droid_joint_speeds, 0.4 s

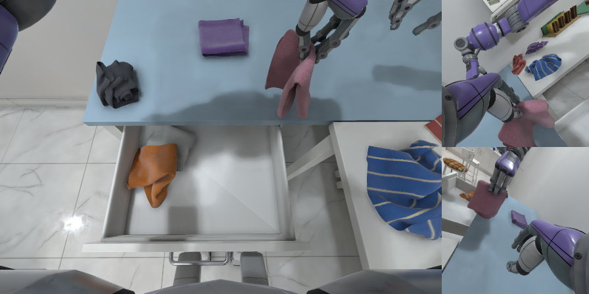R joints 96 66 -53 70 114 -87 -67, 523 -384 987, 2 6 -100, 34 94 7, 30, tips 15 24 124, 21 70 126, 4 69 125, -13 70 122. L joints 116 13 -80 96 -83 59 165, 424 -161 1007, 0 -8 -100, 9 99 -8, 4, tips 15 -35 125, 23 -53 126, 3 -54 125, -12 -47 121. Torso joints 397. Base. Head 0 69. Camera 153 0 1250, 36 0 -93, 0 -100 0

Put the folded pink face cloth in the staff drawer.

[0.00, 0.01, 0.00, 0.00, 0.00, 0.00, 0.00, 0.69, 0.000, 0.000, 0.000, 0.000, 0.000, 0.000, 0.000, 0.000, 0.000, 0.000, 0.000, 0.000, 0.61, -0.14, -0.65, 0.29, 0.27, -0.72, 0.30, 1.00, 0.000, 0.000, 0.000, 0.000, 0.000, 0.000, 0.000, 0.000, 0.000, 0.000, 0.000, 0.000, 0.000, 0.000, 0.000, 0.000, 0.00, 0.00]
